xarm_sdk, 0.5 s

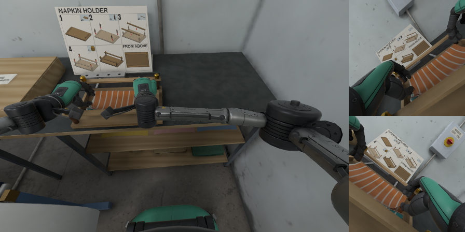R 553 88 83, 50 7 -86, 85 12 51, 22, tips 15 28 124, 24 66 125, 6 65 125, -10 40 66, -22 39 59. L 549 292 81, 48 -7 -87, -87 9 -49, 20, tips 15 -29 124, 24 -64 126, 6 -64 125, -10 -40 66, -22 -39 60. Base. Head -4 44. Camera 143 -6 470, 61 -5 -79, -7 -100 1
right.set_servo_cartesian([553.3, 87.8, 82.9, 149.4, -0.1, 98.1])
right.set_gripper_position(198)
right.move_thumb(15.0, 28.2, 124.5)
right.move_index(23.9, 65.8, 125.5)
right.move_middle(6.2, 65.2, 125.0)
right.move_ring(-10.3, 40.5, 65.9)
right.move_little(-21.7, 38.8, 59.2)
left.set_servo_cartesian([549.4, 292.4, 81.5, -150.9, -0.7, -96.6])
left.set_gripper_position(178)
left.move_thumb(15.2, -28.9, 124.3)
left.move_index(23.6, -64.1, 125.7)
left.move_middle(6.4, -63.9, 125.0)
left.move_ring(-10.1, -40.0, 66.2)
left.move_little(-21.5, -39.2, 59.8)
base.move(0.0, 0.0, 0.0)
head.move(-4.0, 44.0)

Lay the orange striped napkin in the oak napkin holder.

right.set_servo_cartesian([551.4, 87.9, 99.6, 154.4, -0.5, 98.1])
right.set_gripper_position(200)
right.move_thumb(14.8, 28.0, 124.4)
right.move_index(23.9, 65.6, 125.4)
right.move_middle(6.5, 65.9, 124.9)
right.move_ring(-10.3, 40.5, 65.5)
right.move_little(-21.1, 39.0, 59.0)
left.set_servo_cartesian([548.0, 293.2, 98.6, -154.9, -0.5, -96.5])
left.set_gripper_position(177)
left.move_thumb(15.2, -28.8, 124.2)
left.move_index(23.5, -64.3, 125.3)
left.move_middle(6.4, -64.2, 124.9)
left.move_ring(-10.2, -40.0, 65.6)
left.move_little(-21.2, -38.9, 59.5)
base.move(0.1, 0.0, 0.0)
